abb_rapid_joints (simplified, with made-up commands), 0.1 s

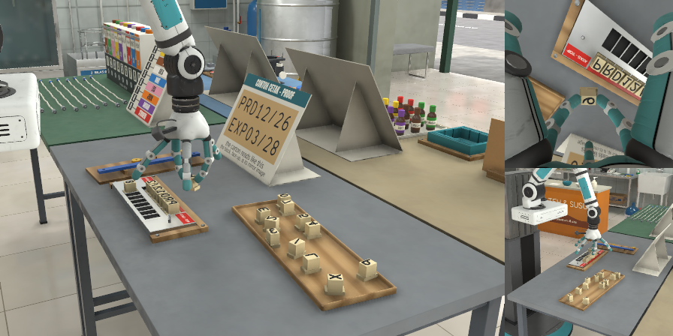R joints -12 32 125 -3 23 -60, 462 83 99, -1 -2 -100, 26 97 -2, 155, tips 0 -119 127, 112 -36 129, 11 17 149, -69 95 130, -20 -7 149. Torso joints 766. Base. Camera 197 -1053 530, 33 88 -34, 94 -34 0
MoveAbsJ [-12.2,32.4,125.4,-2.8,22.9,-60.2], v10, fine, tool0;
g_MoveTo 155.0;
Set_thumb [0.0,-118.8,126.9];
Set_index [111.8,-36.2,129.2];
Set_middle [11.3,17.1,149.0];
Set_ring [-68.7,94.8,129.5];
Set_little [-20.3,-6.5,148.8];
Set_torso [766.0];
Set_base [0.0,0.0,0.0];

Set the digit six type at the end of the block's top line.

MoveAbsJ [-20.9,31.7,126.8,-3.4,21.8,-73.7], v400, fine, tool0;
g_MoveTo 153.4;
Set_thumb [0.0,-118.7,126.5];
Set_index [111.5,-36.4,129.5];
Set_middle [9.7,15.3,147.9];
Set_ring [-68.2,94.3,130.3];
Set_little [-18.0,-5.5,147.7];
